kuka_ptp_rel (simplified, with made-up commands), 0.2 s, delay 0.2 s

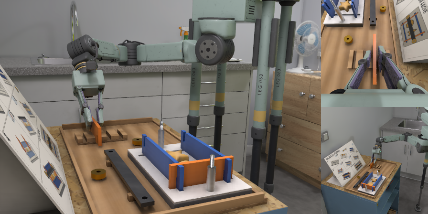R joints 89 84 -86 112 -68 61 -40, 706 -109 862, 38 58 -72, 83 -55 0, 17. Torso joints 621. Base. Camera 1311 523 1095, -80 -56 -22, -57 82 2

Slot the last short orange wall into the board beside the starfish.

GRIP(0.0)
